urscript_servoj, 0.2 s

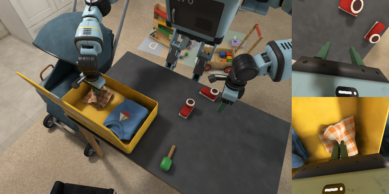R joints 88 27 -89 60 73 -75 35, 593 -254 60, 1 -8 -100, 0 -100 8, 4. L joints 112 63 -116 122 -107 67 -23, 405 303 151, 9 0 -100, -99 -9 -9, 60. Torso joints 459. Base. Camera 927 246 806, -48 -30 -82, -53 85 0
servoj([1.5411, 0.4724, -1.5488, 1.0392, 1.2765, -1.3149, 0.6122]) # right
rq_move(246) # right
servoj([1.9602, 1.1051, -2.0182, 2.1240, -1.8645, 1.1697, -0.3975]) # left
rq_move(115) # left
set_torso([0.459])
set_base([0.000, 0.000, 0.0000])

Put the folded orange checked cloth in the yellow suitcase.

servoj([1.5140, 0.4624, -1.5345, 1.0124, 1.2845, -1.2807, 0.5913]) # right
rq_move(240) # right
set_base([0.000, 0.000, -0.0001])
